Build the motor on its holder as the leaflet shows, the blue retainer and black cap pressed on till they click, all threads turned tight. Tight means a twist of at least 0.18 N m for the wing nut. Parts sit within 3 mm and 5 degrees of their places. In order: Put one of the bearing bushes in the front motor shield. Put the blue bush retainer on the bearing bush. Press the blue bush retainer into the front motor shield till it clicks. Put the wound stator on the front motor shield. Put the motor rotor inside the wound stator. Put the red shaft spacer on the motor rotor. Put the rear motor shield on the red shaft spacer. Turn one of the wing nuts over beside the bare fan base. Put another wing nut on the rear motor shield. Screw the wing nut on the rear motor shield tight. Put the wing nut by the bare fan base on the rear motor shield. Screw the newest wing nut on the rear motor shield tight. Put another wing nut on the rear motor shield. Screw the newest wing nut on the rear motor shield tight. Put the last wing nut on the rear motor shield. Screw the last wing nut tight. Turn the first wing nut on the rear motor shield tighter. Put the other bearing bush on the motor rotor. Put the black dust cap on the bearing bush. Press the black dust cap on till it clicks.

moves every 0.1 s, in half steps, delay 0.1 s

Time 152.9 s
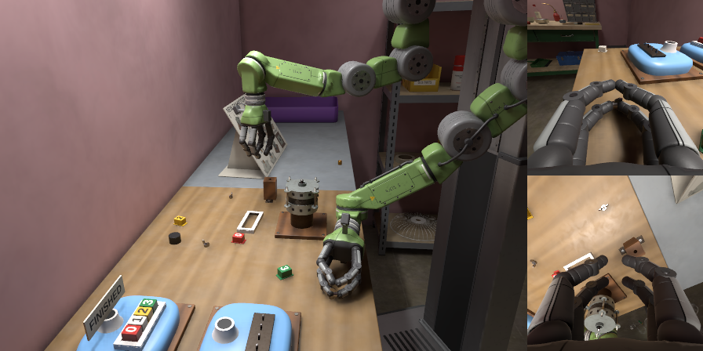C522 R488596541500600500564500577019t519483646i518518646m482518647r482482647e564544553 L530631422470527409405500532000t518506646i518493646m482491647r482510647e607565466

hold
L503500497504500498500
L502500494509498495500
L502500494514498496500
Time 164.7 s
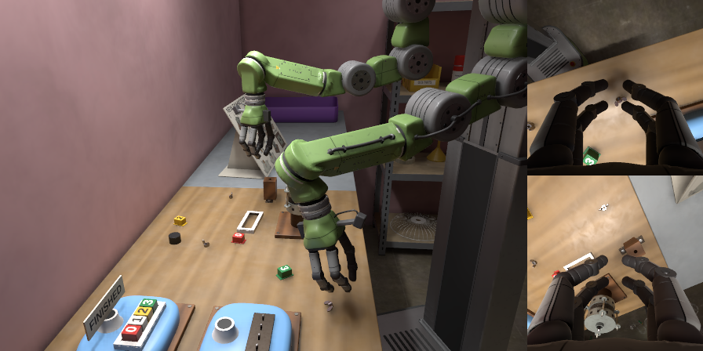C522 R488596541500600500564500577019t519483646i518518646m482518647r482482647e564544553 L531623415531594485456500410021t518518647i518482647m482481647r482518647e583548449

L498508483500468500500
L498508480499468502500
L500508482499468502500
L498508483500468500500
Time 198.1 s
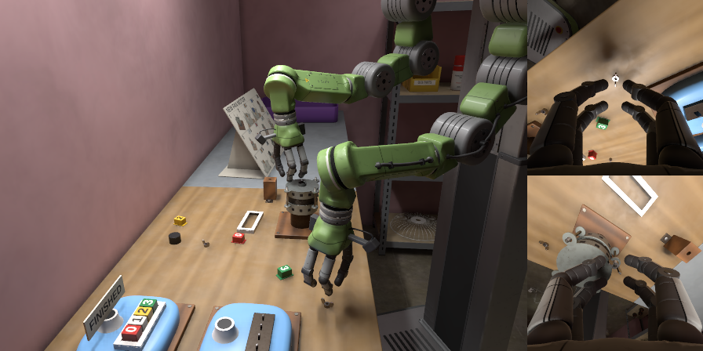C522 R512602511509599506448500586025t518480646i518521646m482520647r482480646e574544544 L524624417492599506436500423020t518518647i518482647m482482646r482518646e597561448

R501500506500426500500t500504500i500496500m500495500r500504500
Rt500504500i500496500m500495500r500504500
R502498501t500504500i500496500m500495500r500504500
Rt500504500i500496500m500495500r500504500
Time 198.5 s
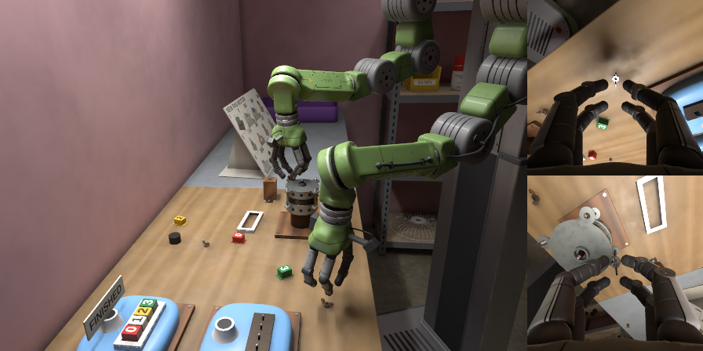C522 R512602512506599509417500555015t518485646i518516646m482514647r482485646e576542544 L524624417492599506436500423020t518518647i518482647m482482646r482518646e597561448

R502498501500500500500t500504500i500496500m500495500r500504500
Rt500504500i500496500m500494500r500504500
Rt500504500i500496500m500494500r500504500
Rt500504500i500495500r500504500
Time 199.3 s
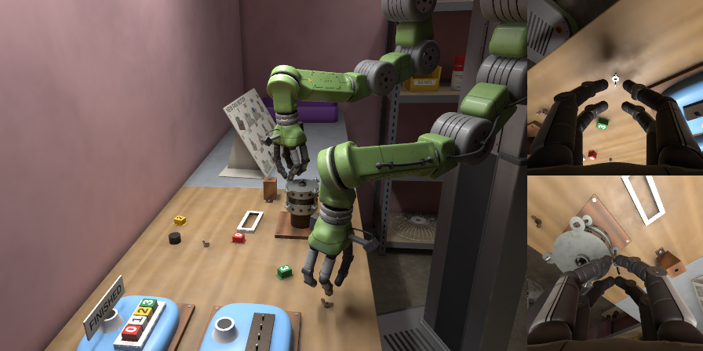C522 R513602511508599506441500581003t518488647i518507647m482506647r482493647e575543544 L524624416492599506436500423020t518518647i518482647m482482646r482518646e597561448

R504500495500624500500t500543466i500451451m500448446r500550449
R504500493500622500500t500542463i500450445m500448439r500551443
R502498494500622500500t500541464i500450445r500551444
R501498496500622500500t500540466r500550446
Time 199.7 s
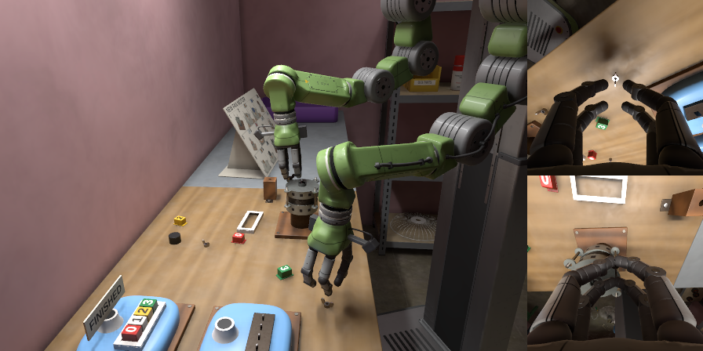C522 R513602510510599498525499597000t518495645i518506645m482503646r482495645e575548545 L523624417492599506436500423020t518518647i518482647m482482646r482518646e597561448

R499498494500624500500i500450446m500448441e509524508
R498496496499624502500
R497496497499624502500
R497498497500622500500
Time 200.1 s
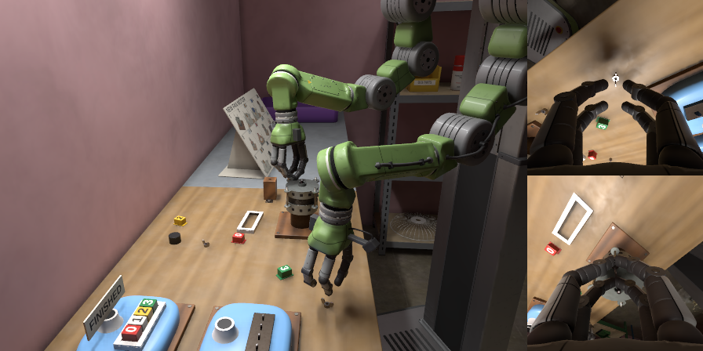C522 R511602508504599491591500542000t518494645i518505645m482503646r482495645e577554547 L523624417492599506436500423020t518518647i518482647m482482646r482518646e597561448

R496498499500622500500
R497496500500624500500
R496496502500624500500
R496496505500624500500
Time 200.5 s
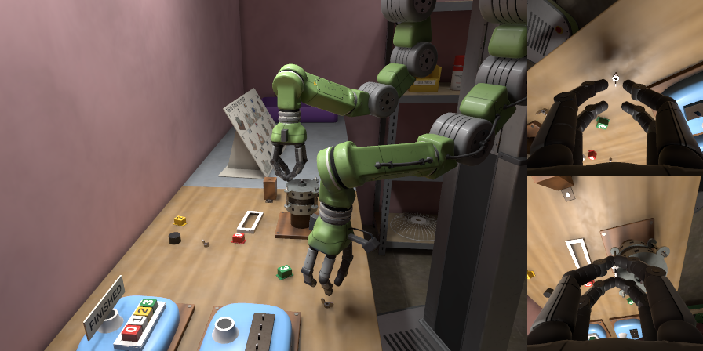C522 R510602509496599491590500456000t518494645i518505645m482503646r482495645e579560548 L523624417492599506436500423020t518518647i518482647m482482646r482518646e597561448

R497496503502622501500
R499498504502622501500
R501496506499624502500
R499496507500624500500
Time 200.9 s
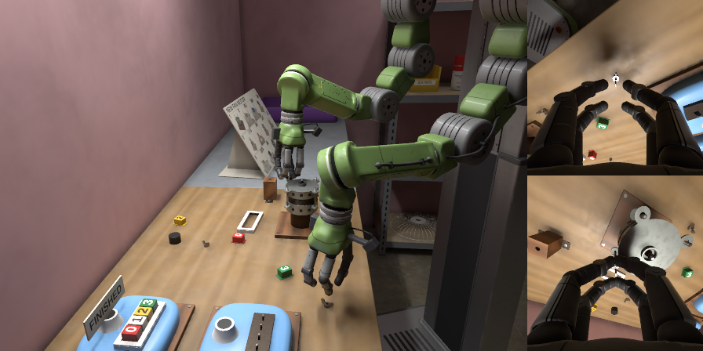C522 R509602510490599498523500403000t518494645i518505645m482503646r482495645e580563547 L524624417492599506436500423020t518518647i518482647m482482646r482518646e597561448

R502496507500624500500
R503496505502622501500
R505496507502622501500
R506496505500624500500e482492488
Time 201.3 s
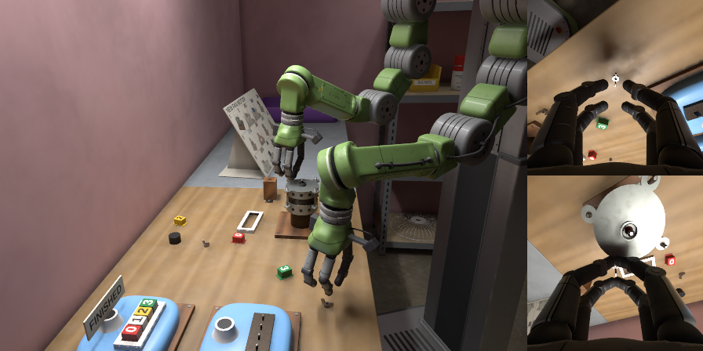C522 R509602511491599507439500421000t518494645i518505645m482503646r482495645e578565545 L524624417492599506436500423020t518518647i518482647m482482646r482518646e597561448

R506498505500624500500
R507496504500622500500
R507496504500622500500
R509498502500622500500t501538468i499451449m500449444r500549449
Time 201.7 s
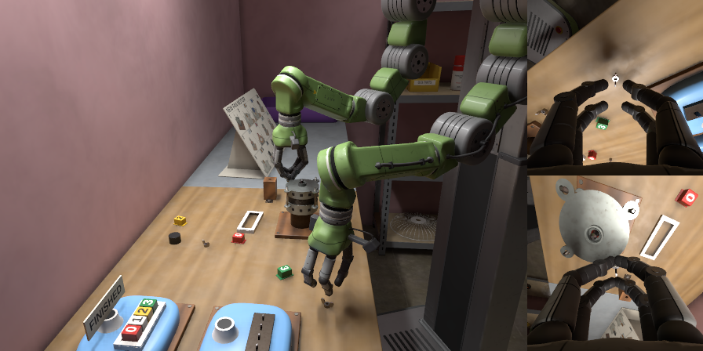C522 R511602512499599511401500486000t518495645i518505645m482503646r482495645e575564543 L524624416492599506436500423020t518518647i518482647m482482646r482518646e597561448

R507496501500592500500t501521488i500470481m500468479r500530481
R504496501500546500500t499500500i500499500m500499500r500501500
R503496503t500499500i500501500m500501500r500499500
Rt500499499m500501499
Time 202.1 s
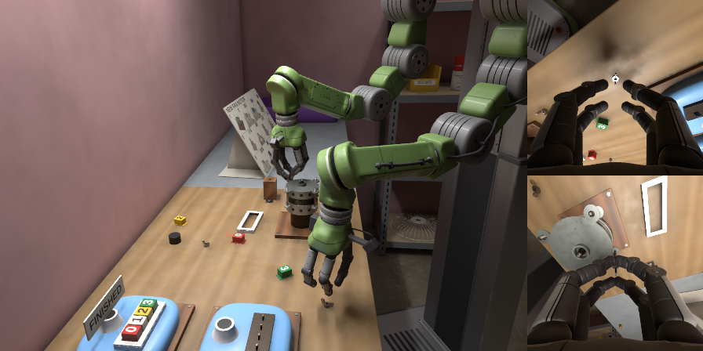C522 R512602512505599510412500548000t518492646i518507646m482505647r482493646e573561543 L524624416492599506436500423020t518518647i518482647m482482646r482518646e597561448

Rt500499499i500501499m500501499r500499499
Rt500498499i500502499m500502499r500498499
Rt500490500i500510500m500512500r500491500
Rt500487501i500513501m500514500r500489501
Rt500491501i500510501r500490501
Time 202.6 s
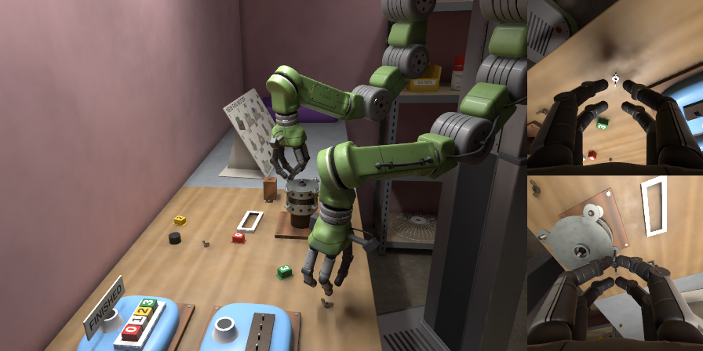C522 R512602512506599510412500548006t518488645i518510645m482509646r482490645e573561543 L524624416492599506436500423020t518518647i518482647m482482646r482518646e597561448

Rr500494501
hold
hold
Rr500499500
hold
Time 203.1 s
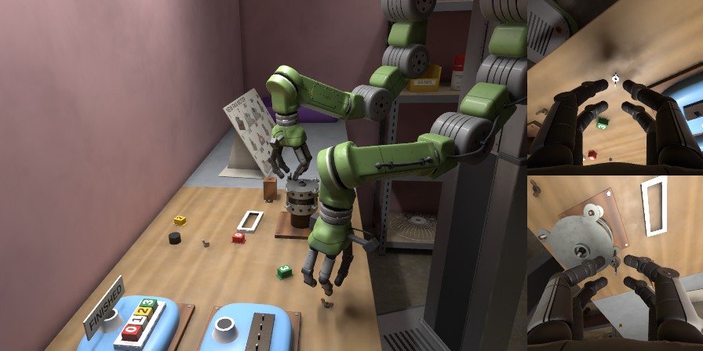C522 R512602512506599510412500548026t518479646i518520646m482521646r482480646e573561543 L524624417492599506436500423020t518518647i518482647m482482646r482518646e597561448

hold
R499498502499450502500
R497498500499400502500
R496498499499378502500
R497498500500378500500
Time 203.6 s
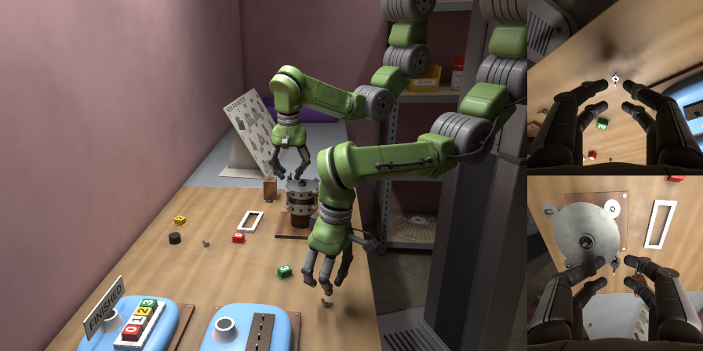C522 R511602512500599510400500505026t518479646i518520646m482521646r482479646e574561543 L523624416492599506436500423020t518518647i518482647m482482646r482518646e597561448

R497498500500378500500
R497500500500378500500
R497498497500378500500
R498498499500378500500
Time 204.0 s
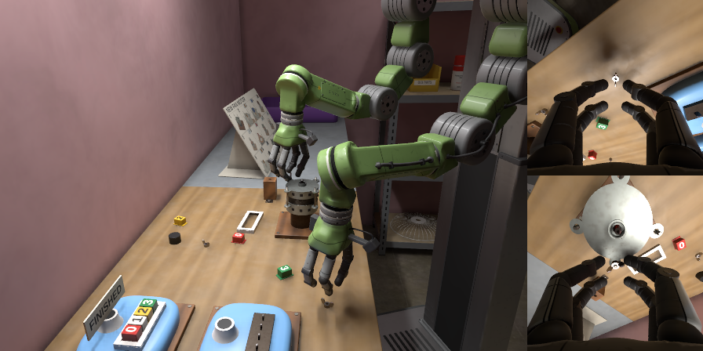C522 R510602511492599507433500426026t518479646i518520646m482521646r482479646e578561545 L524624416492599506436500423020t518518647i518482647m482482646r482518646e597561448

R500498497500378500500
R500498497500378500500
R503500497500378500500
R504500498500378500500
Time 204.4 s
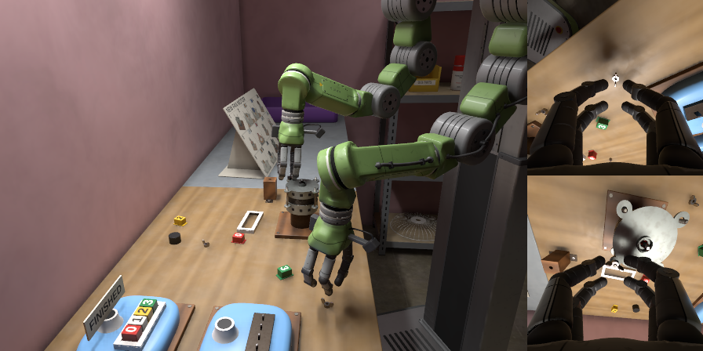C522 R509601510490599500504500400026t518479646i518520646m482521646r482479646e580560547 L524624417492599506436500423020t518518647i518482647m482482646r482518646e597561448

R504498498500378500500
R505498497500376500500
R505500497500376500500
R506500499500378500500
